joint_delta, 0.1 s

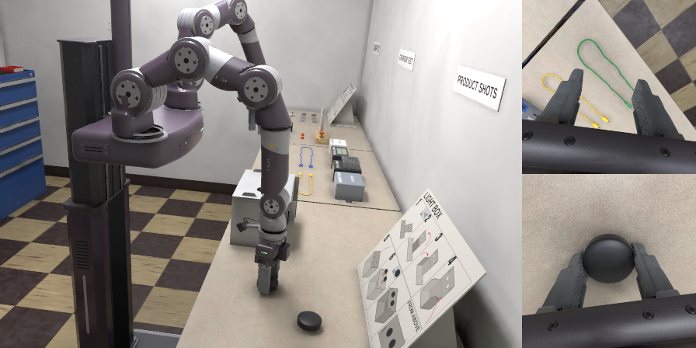R joints 5 58 37 81 3 4 8, 404 -219 21, 0 0 -100, 27 96 0, 54. L joints 56 17 42 89 1 31 -18, 271 501 242, 1 0 -100, -63 78 0, 58. Torso joints 832. Base. Camera 454 -1194 651, -9 94 -33, 99 11 7

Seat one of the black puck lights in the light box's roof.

R499487500511492502508495 B500500500
